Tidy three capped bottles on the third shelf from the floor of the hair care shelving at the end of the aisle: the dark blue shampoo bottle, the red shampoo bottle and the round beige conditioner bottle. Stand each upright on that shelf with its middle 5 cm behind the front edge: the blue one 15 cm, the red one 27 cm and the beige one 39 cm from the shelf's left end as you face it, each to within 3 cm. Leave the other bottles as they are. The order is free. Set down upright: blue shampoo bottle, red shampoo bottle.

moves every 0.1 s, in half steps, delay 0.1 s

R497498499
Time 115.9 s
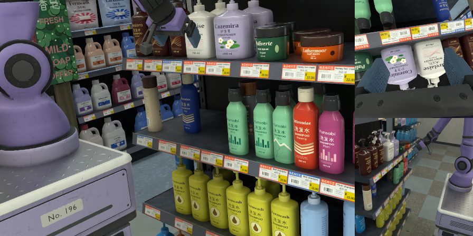C515 R499526541532569565414492551094e424408484

R490506506495492499500
R475518517488480495500
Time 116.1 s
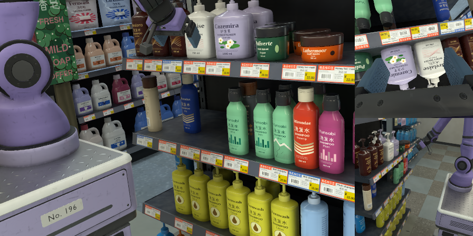C515 R498526542531570565413493549094e425408485

R462530530479468492500
R452538540472456489500
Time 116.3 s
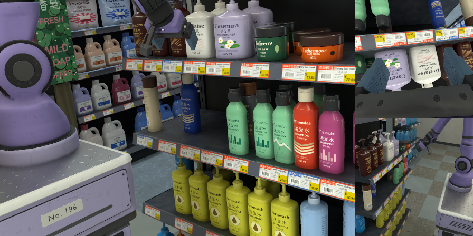C515 R494530545525574563408499539094e426408486

R448542545468448486500
R449544544469446483500
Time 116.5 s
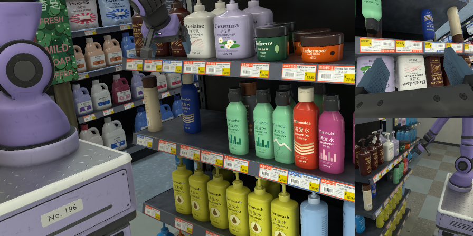C515 R489534550517580558402507520094e429409489

R452540540472444480500
R455538538473444479500
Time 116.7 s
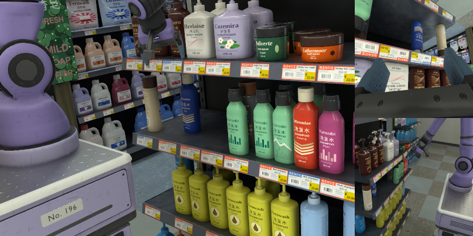C515 R484539555512585552401516497094e432410493

R459536536476444479500
R460534535478444478500
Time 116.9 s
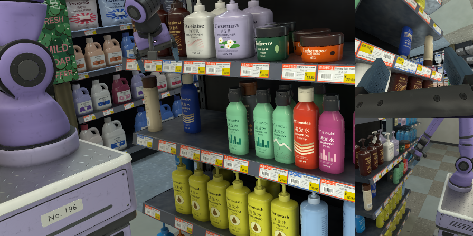C515 R479543559508588546406522474094e435411497

R462532534480444477500
R462532534481442476500
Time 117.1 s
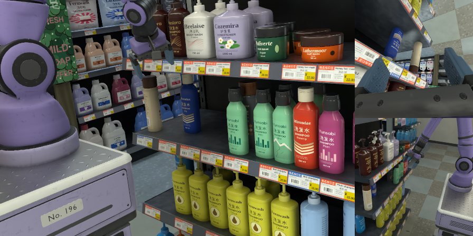C515 R475547563507591541416527453094e436412501

R466532532483444475500
R467530534485444474500
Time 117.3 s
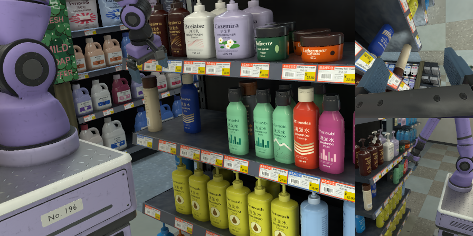C515 R472551566507593536431531434094e438414506

R469528535486442473500
R470528532486442473500
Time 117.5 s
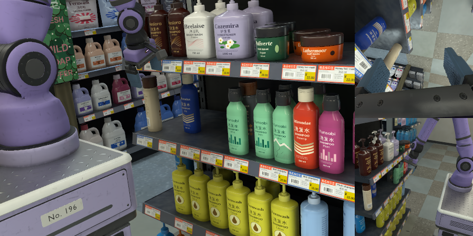C515 R469554570509594533451533419094e438415511

R470528532488444472500
R469528535488444472500
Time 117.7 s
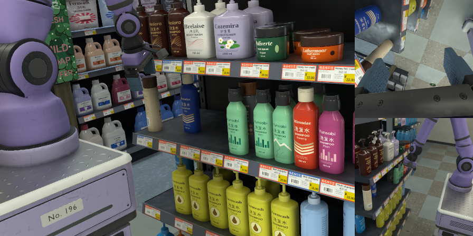C515 R465558574512595530474533409094e437417517

R466532544491446473500
R457540556497448476500
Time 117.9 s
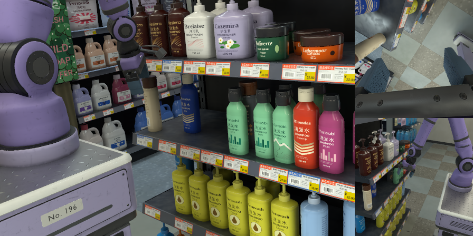C515 R462561579515594530497531405094e435419524

R451550566503452477500
R451554574508460474500
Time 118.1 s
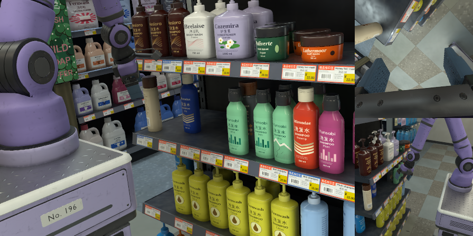C515 R457567586517593533517531406094e438424532

R452554580509466469500
R455554585510470462500
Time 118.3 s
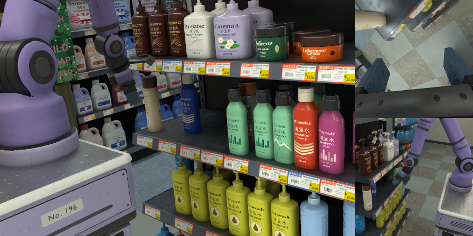C515 R452573595523589539533531411094e437430542

R460552589511472456500
R468550591514474452500
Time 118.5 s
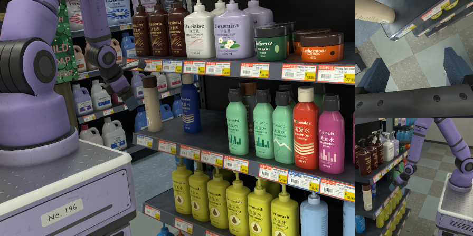C515 R447579605532583546547528416094e431437554

R481544593515478447500
R492538593519484442500
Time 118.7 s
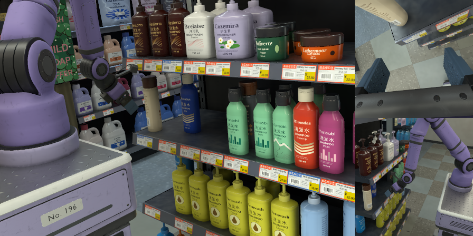C515 R445585615543573553560521423094e422446565

R507528586521488441500
R522516576520494439500
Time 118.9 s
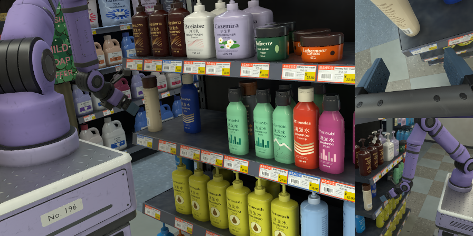C515 R445588625554558561568513428094e414457574

R529504560518498448500
R526498540514502461500
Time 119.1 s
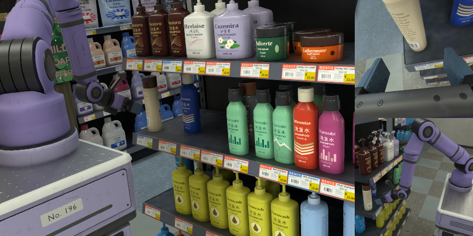C515 R448590632563542565570504429094e407466580

R522494522512502477500
hold
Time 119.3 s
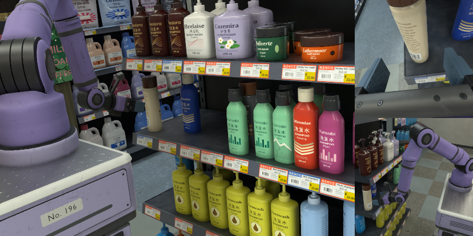C515 R450589635567533566570500429094e404471582

hold
hold
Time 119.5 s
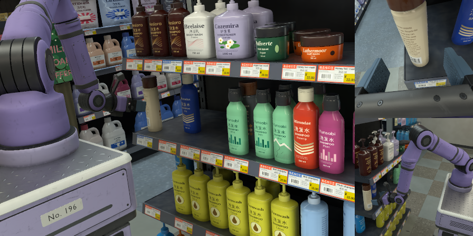C515 R451589635567532566570500429094e404471583

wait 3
R502496496
hold
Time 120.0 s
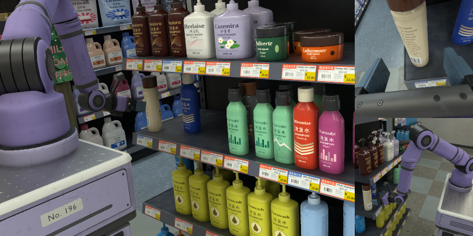C515 R451589635567532566570500429094e405471582

hold
R503498501500500500491
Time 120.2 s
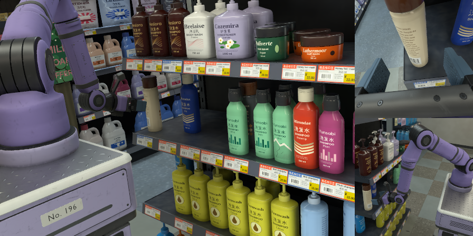C515 R451589635567532566570500429094e405471582

R519502512
R535506528500502500488
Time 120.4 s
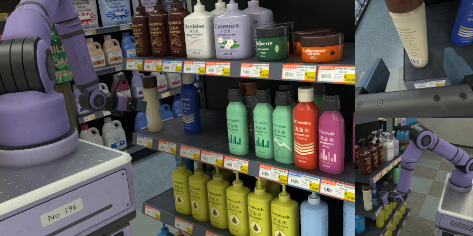C515 R453589636567533566570500429085e406471583

R547506540
R550504545498500501500
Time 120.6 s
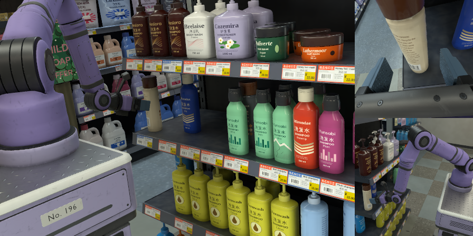C515 R458590641568533566569500428082e409473584

R547500540
R536498532
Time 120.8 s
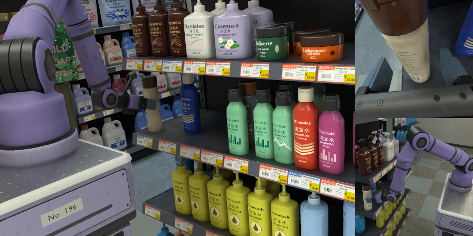C515 R463591646568533565569500428082e412475585

R523498523
R514498512
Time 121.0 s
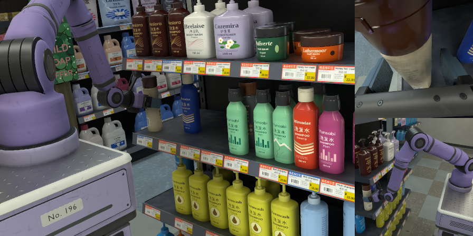C515 R466591649568533565569500428082e413476585

R506496506
hold
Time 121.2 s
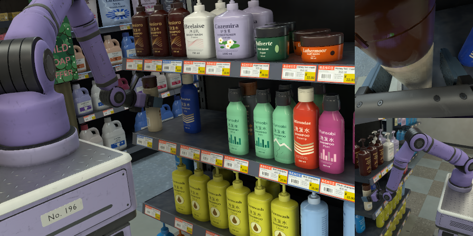C515 R467591650568533565570500428082e414476585

hold
R498498497500500500465
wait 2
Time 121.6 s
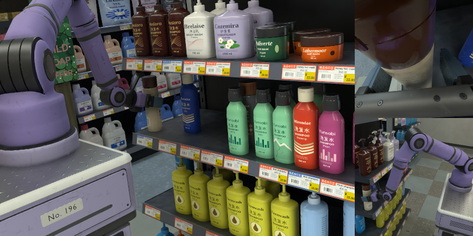C515 R467591649568533565570500428082e414476585

hold
hold
hold
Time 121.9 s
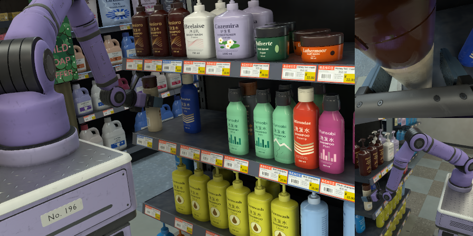C515 R467591649568533565570500428074e414476585

hold
R501498497
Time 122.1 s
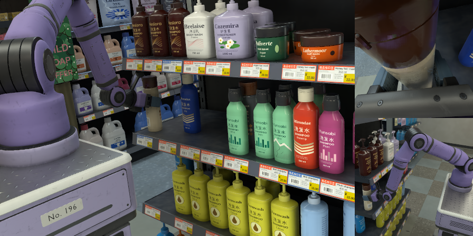C515 R467591649568533565570500428055e414476585

R501496497
R498486497
R497476495
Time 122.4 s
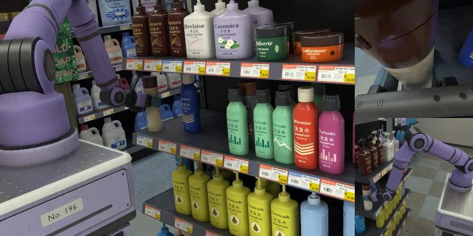C515 R467591649568534565570500428055e414475585

R495478496502500499500
R498488497
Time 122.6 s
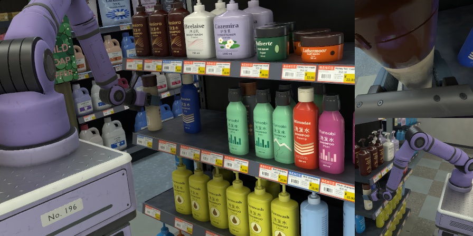C515 R467588649568534565570500428055e414474584

R499492498
hold
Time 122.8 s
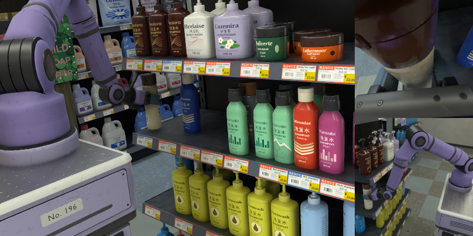C515 R466588649568533566570500428055e414473584

hold
hold
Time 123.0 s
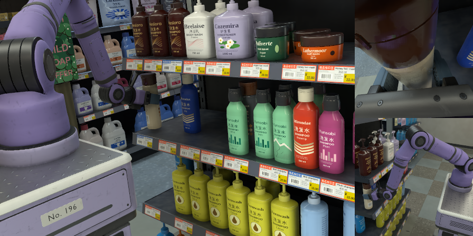C515 R466588649568533566570500428055e414473584

R497494499
hold
hold
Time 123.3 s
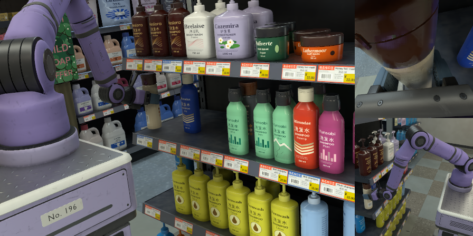C515 R466588649568533566570500428055e413473584

hold
R493496472
R493494441e491486493
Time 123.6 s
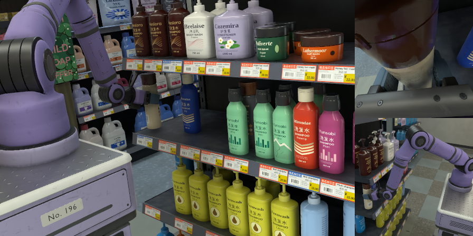C515 R466588647568533566569500428055e413473584

R513494420
R540496411
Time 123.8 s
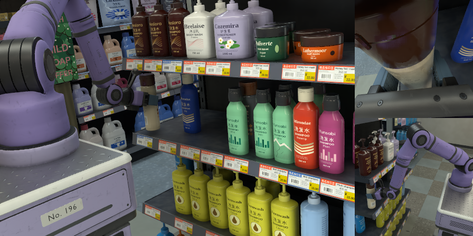C515 R466587639568533566570500428055e413471582

R562496409
R571496416
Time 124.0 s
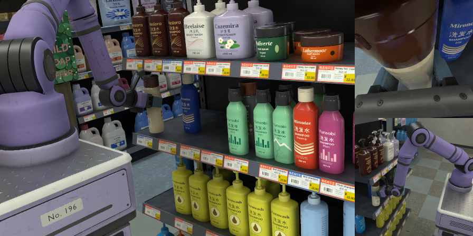C515 R473587629568533566570500428055e418469581

R576498417
R576496417
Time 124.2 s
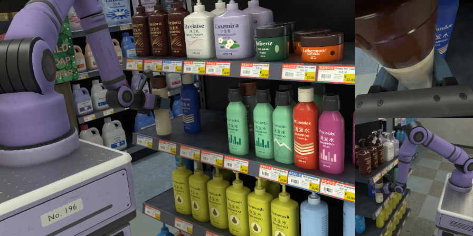C515 R481587620568533566570500428055e425469581

R575496418
R576496420
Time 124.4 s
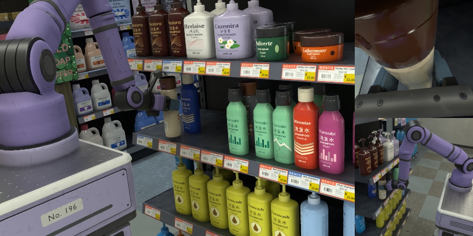C515 R489587612568533566570500428055e432469579

R576496420
R576496420499500498500
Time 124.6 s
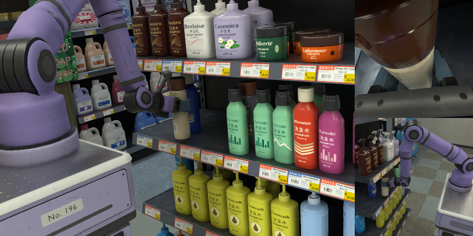C515 R498587603567533566570500428055e440469578

R578496423
R579498430e562516484
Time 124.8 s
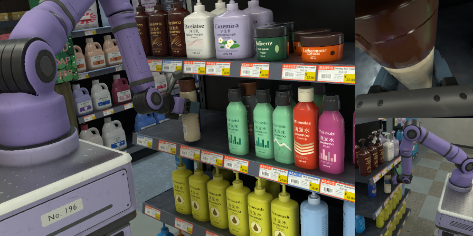C515 R506587595568533566570500428055e447470575

R581500449
R574502472
